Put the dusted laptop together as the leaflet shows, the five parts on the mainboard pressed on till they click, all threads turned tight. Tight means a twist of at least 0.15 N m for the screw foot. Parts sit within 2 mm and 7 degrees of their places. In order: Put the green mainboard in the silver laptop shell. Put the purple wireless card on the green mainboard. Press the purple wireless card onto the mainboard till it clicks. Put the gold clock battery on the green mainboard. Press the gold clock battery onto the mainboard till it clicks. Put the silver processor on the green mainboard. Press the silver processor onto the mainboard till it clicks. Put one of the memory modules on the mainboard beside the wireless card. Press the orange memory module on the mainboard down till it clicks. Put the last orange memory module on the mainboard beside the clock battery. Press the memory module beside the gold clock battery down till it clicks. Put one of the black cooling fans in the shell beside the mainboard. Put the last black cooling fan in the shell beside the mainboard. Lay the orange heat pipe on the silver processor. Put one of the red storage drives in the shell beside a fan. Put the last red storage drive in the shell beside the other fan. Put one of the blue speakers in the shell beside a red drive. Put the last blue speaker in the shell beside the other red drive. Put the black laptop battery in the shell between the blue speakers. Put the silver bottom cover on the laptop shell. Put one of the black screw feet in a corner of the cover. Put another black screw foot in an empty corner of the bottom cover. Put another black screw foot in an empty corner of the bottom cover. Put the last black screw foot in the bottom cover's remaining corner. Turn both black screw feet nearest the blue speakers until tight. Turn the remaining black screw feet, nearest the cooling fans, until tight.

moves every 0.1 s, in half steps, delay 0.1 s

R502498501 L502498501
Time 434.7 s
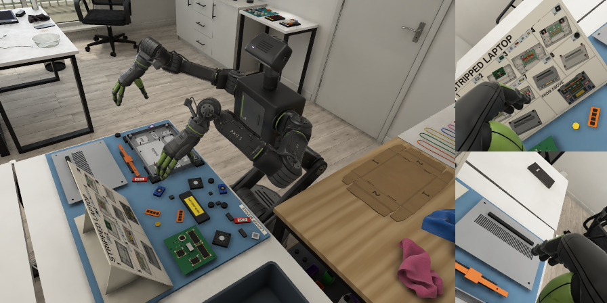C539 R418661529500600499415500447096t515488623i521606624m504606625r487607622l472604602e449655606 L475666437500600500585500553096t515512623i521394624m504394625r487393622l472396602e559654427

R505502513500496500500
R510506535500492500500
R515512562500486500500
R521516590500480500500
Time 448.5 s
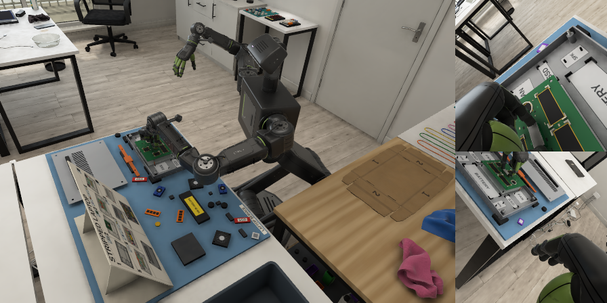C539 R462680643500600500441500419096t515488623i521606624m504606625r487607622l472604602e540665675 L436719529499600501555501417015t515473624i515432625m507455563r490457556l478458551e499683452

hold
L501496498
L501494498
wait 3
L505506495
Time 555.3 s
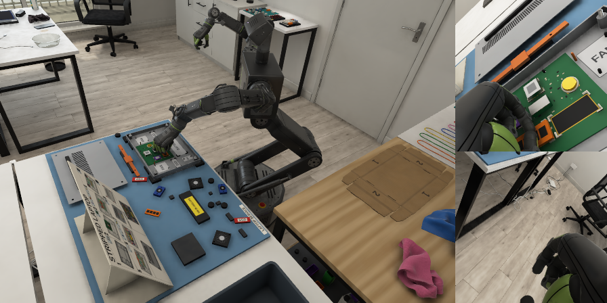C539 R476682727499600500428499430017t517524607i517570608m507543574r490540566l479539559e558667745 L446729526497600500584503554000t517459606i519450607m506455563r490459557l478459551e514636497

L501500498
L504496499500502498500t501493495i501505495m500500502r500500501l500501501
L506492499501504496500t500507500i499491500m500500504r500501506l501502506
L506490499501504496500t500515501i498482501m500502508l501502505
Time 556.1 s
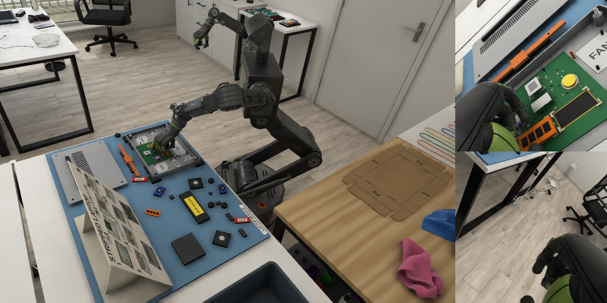C539 R476682726499600500428499430017t517524607i517570608m507543574r490540566l479539559e558667745 L448727526500600501586499552017t517475608i517431608m506457573r490459562l478461556e516635496

Lm500500501r500500502
Lr500500502l500500502
hold
L500500500
L500512500r500500501
L500522500l501500500
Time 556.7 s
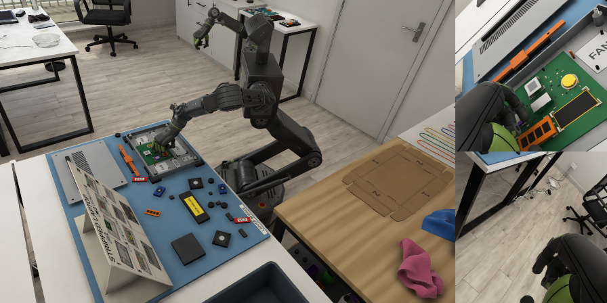C539 R476682726499600500428499430017t517524607i517570608m507543574r490540566l479539559e558667745 L448727526500600501586499552018t516476606i517430608m506456575r490459566l478461559e516635496

L500518500
hold
hold
L500498498
Lt501495500i501505500
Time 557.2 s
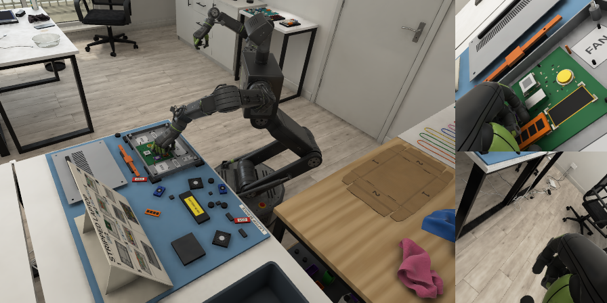C539 R476682726499600500428499430017t517524607i517570608m507543574r490540566l479539559e558667745 L448730526500600501586499552018t516476606i517430607m506456575r490459566l479461559e514636497

hold
hold
Li500505500
Lt500499500i499500500
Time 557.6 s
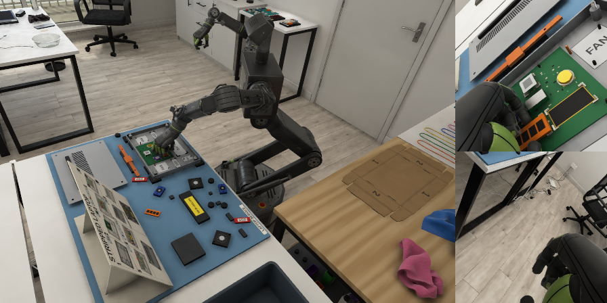C539 R476682726499600500428499430017t517524607i517570608m507543574r490540566l479539559e558667745 L448730526500600501586499552011t517472606i518435608m506456575r490459566l479461559e514636497

Lt500502500i500501500
L500500498500498500500t500499499i501502499m500500497r500500498l500500498
Lr500500497
Lt500497499i500504499m500500497l500500497
L502492500t500497499i500504499m500500497r500500497
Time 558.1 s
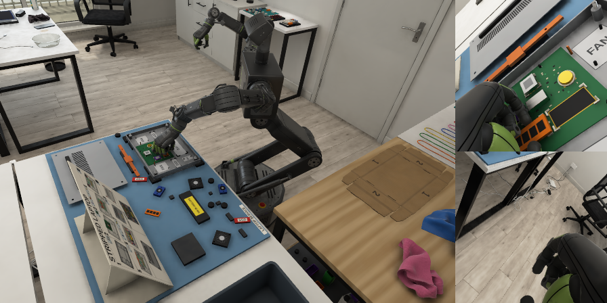C539 R476682726499600500428499430017t517524607i517570608m507543574r490540566l479539559e558667745 L447730526500600501585499552011t517472606i518436608m506456572r490459564l479461558e514636497

L502486500m500500497r500500497l501499498
L503486495500498500500i501504499m500500497l501499498
L504490491500494500500m500500497r500500497l500499498
L503494493m500500497r500499498l500500498
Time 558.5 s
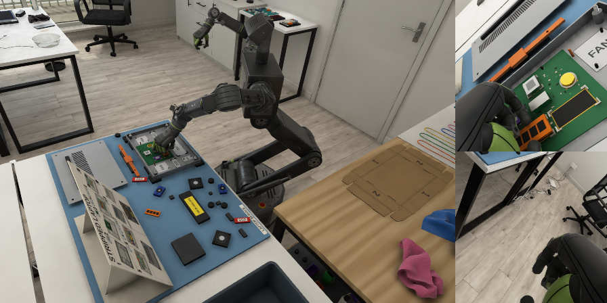C539 R476682726499600500428499430017t517524607i517570608m507543574r490540566l479539559e558667745 L448728526500600500585499553010t517471606i518436608m507456569r490460561l479460555e515635497

hold
hold
L500506498500498500500i500505498m500499499r500499499l500499499
L499510496
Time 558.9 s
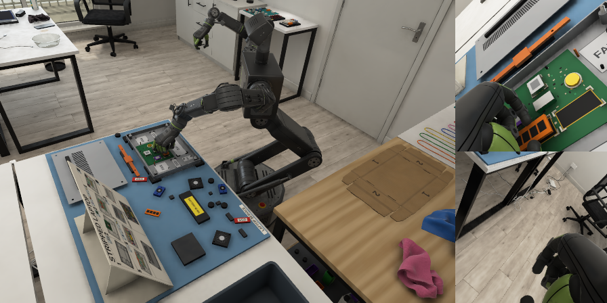C539 R476682726499600500428499430017t517524607i517570608m507543574r490540566l479539559e558667745 L448727525500600500584500555010t517471607i518436608m507456566r490459559l479460553e515635497

hold
L500502498
hold
hold
L500500500500502502500
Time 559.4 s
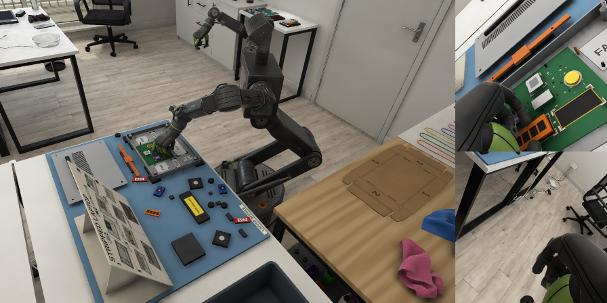C539 R476682726499600500428499430017t517524607i517570608m507543574r490540566l479539559e558667745 L448729525500600500583500555010t518471607i518436608m507455565r490458558l478459553e515636497

L500502500500504502500
L500506498
L500508498
L500506498
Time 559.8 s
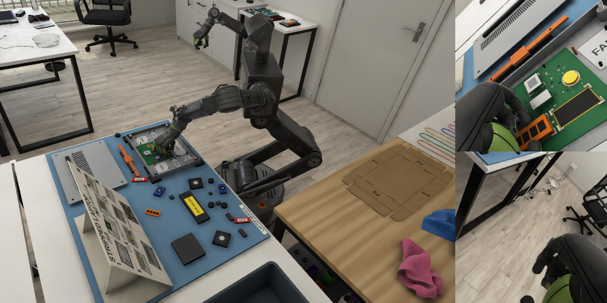C539 R476682726499600500428499430017t517524607i517570608m507543574r490540566l479539559e558667745 L448729525499600500584500554010t518471607i518436608m507455565r490458558l478459553e515636496

hold
hold
Lt500499499i500502499
Lt500500501i500501500
Lt500502500i500498500
Lt500503500i500497500
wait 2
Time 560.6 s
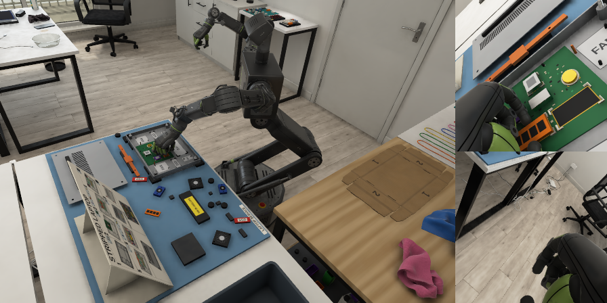C539 R476682726499600500428499430017t517524607i517570608m507543574r490540566l479539559e558667745 L448730525499600500584500554013t518473607i518435608m507455565r490458558l478459553e514637496

L500496500
L500488500
L500484498t500499500i500499500m500500502r500501502l500501501
Lm500501505r500500502l501502503
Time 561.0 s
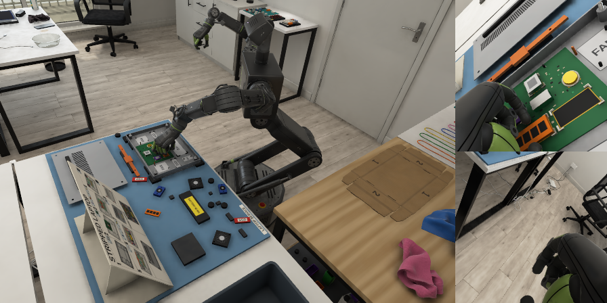C539 R476682726499600500428499430017t517524607i517570608m507543574r490540566l479539559e558667745 L448729525499600501584500554015t518474607i518433608m507455565r490458559l478459553e515636496

Lm500501507r500500502l500501503
Lr500500502
Lm500500504r500500502l500500502
Lt500495500i500505500m500500503r500501505l501501504
